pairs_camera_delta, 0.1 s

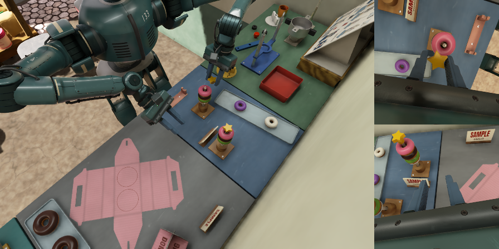R -31 6 724, 68 63 37, -47 76 -44, 34. L 100 -173 815, -17 66 73, -75 -57 34, 33. Base. Camera 1627, 0 -50 -86

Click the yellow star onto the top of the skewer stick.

R: position x=+0 y=+0 z=+0 | L: position x=-9 y=-8 z=+0 rotation rx=+0.3 ry=-0.2 rz=+0.4 grip=-33 | base forward=+0 left=+0 turn_left=+0.0
